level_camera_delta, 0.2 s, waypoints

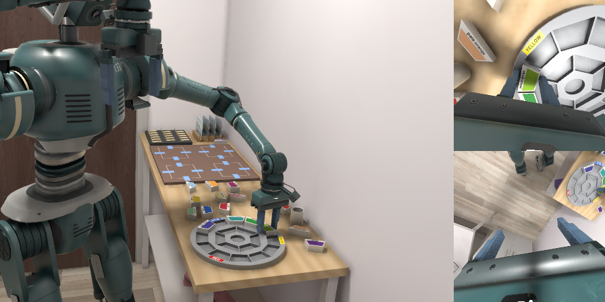R -167 180 847, 0 100 0, 55 0 84, 110. L 169 650 1239, 0 100 -1, -84 -1 -54, 42. Base. Camera 683, 2 32 95, 100 -7 0

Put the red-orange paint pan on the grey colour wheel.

R500500500 L500488500500501500500 B500500500
